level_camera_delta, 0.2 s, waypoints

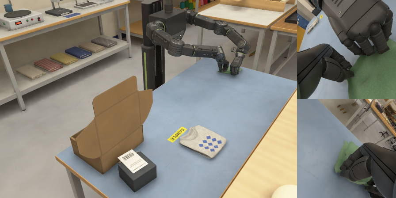R 485 869 1678, 1 100 0, 64 -1 77, 0, tips 10 32 105, 17 41 105, 3 43 105, -11 39 103, -23 40 92. L 556 868 1625, 0 100 0, 65 -1 76, 0, tips 13 -31 105, 18 -43 106, 3 -42 107, -11 -38 102, -23 -40 92. Base. Camera 882, -2 55 84, 100 4 0

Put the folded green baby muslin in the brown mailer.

R500502500500500500500t505521491i499491496m501494497r500500500l500500500 L502502500500500500500t502478491i498514494m501509496r500499500l500500500 B500500500
